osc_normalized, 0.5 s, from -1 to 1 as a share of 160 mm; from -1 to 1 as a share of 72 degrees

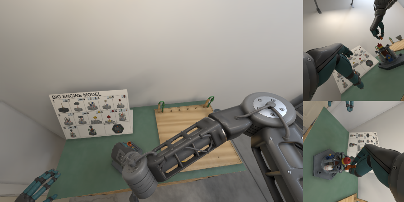R 383 75 195, 41 -20 -89, 44 90 0, 2, tips 16 34 124, 16 59 125, 7 44 67, -10 42 59. L 299 376 149, 64 -42 -64, -55 34 -76, 96, tips 15 12 123, 21 -106 124, 4 -106 125, -13 -107 122. Base. Camera 235 -9 722, 62 -8 -78, -12 -99 0

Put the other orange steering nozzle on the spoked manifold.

[-0.084, 0.326, -0.208, -0.074, -0.170, 0.073, 1.00, 0.000, 0.000, 0.000, 0.000, 0.000, 0.000, 0.000, 0.000, 0.000, 0.000, 0.000, 0.000, 0.000, 0.000, 0.000, 0.000, 0.000, 0.000, -1.00, 0.000, 0.000, 0.000, 0.000, 0.000, 0.000, 0.000, 0.000, 0.000, 0.000, 0.000, 0.000, 0.000, 0.000, 0.000]
